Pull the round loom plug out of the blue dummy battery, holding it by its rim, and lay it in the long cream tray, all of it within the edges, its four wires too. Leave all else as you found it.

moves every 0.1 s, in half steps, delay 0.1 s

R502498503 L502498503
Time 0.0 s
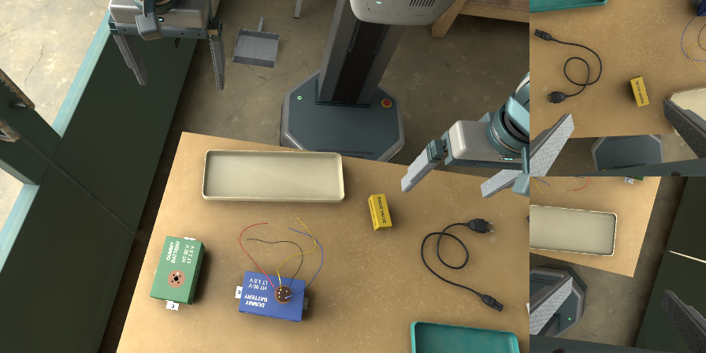C566 R469630356500600500400500507128e459566441 L585643309500600500400500507128e652589360

R502502503 L502504503
R502516503e502520493 L502516503e493522498
R502534503e502538493 L502536503e494542499
R503554500e501556492 L503554500e496560498
R503566500e499562493 L503566500e498566497
R503564500e499560493 L503564500e498566497
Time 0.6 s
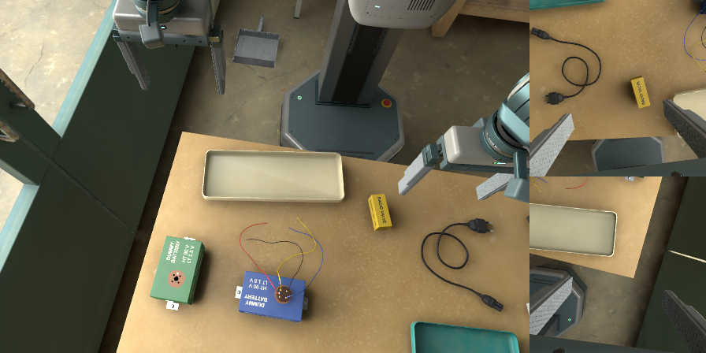C566 R469635356500600500400500507128e458571441 L585648310500600500400500507128e652594360

R502558503e501558494 L502560503e496562498
R502550503e501556494 L502552503e494560499
R502542503e504554495 L502542503e491554502
Re505540494 L502526503e490540503
hold
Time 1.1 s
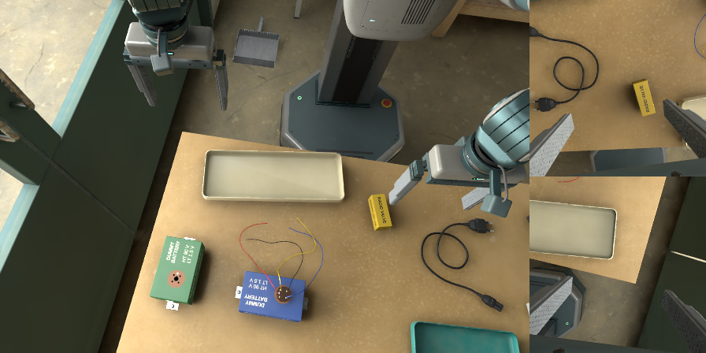C566 R469647356500600500400500507128e458582441 L585660309500600500400500507128e653606360

hold
hold
hold
hold
R513502480494500502497
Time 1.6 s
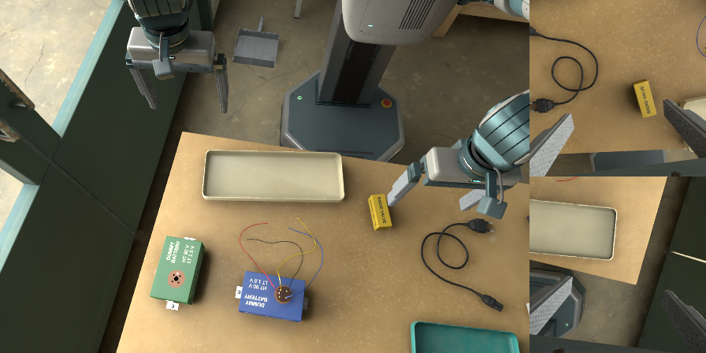C566 R469649356500600500400500507128e459585441 L585661310500600500400500507128e652608360

R526504455488500501491
R543508421480502503500
R556512396472502504494
R565514379467502503500
R570514368464502503495
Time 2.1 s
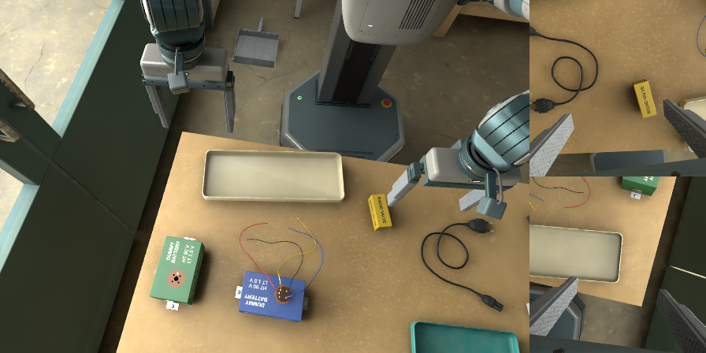C566 R475651343499599490400499508113e462584436 L585661310500600500400500507128e652608360

R573512362462502504500e525510428
R575512361461502502494e522518424
R575512361460502503500e517530421
R575512361460502503494e519538420
R573510362460502503500e517548414
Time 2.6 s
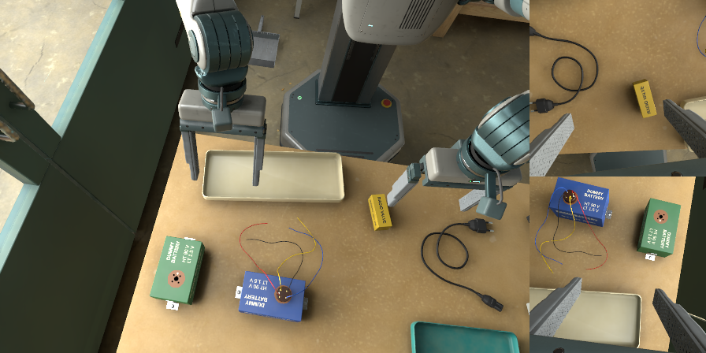C566 R489654316496594466400499510096e467584422 L585661310500600500400500507128e652608360

R575508361460502503495e528540415
R572508364458502502500e530540418
R570510368457502503496e533538422
R565514379460502503500e538536425
R561518389467502503500
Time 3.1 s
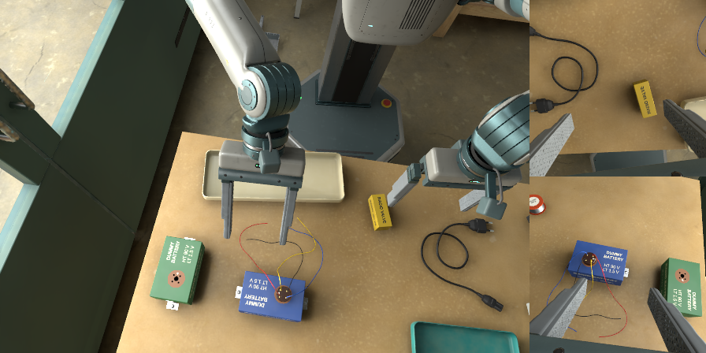C566 R503657289493582443401499512087e473592407 L585661310500600500400500507128e652608360

R557528400477500503500e550538424
R553536408e539568417
R544542426493500501500e521586423
R531538446e509588437
R518526468e504564459
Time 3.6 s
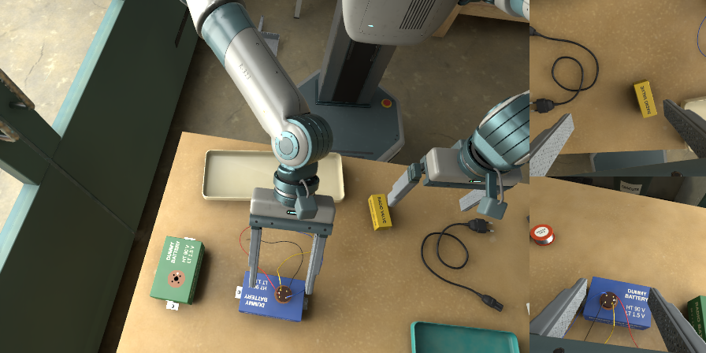C566 R514664270491575434401499512087e481601392 L585661309500600500400500507128e652608360

hold
hold
hold
hold
hold
hold
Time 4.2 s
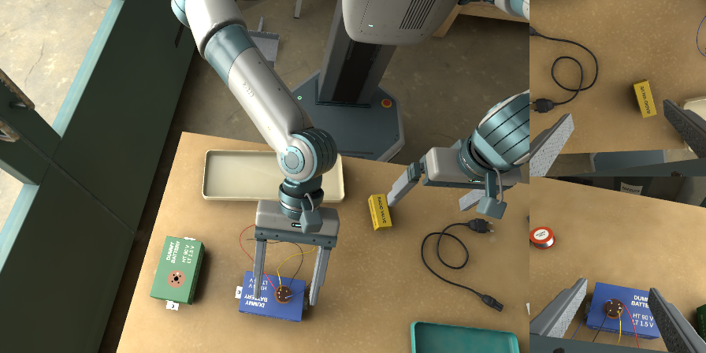C566 R515666267491574433401500513087e481608387 L585661310500600500400500507128e652608360

hold
R504494505
hold
hold
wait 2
R502516503
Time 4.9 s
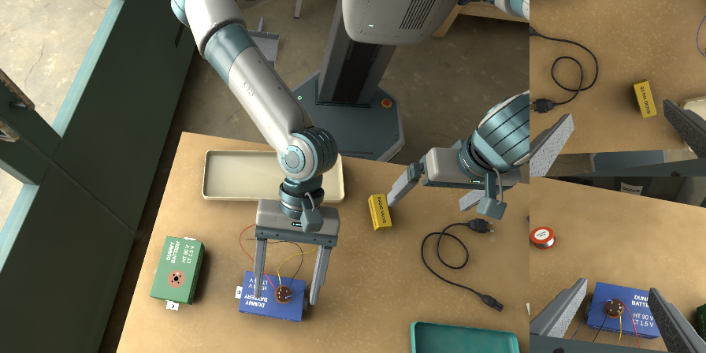C566 R515666267491574433401500512087e481608387 L585661310500600500400500507128e652608360

R502534506
R501550507
R501552507
R501544504
R501534504
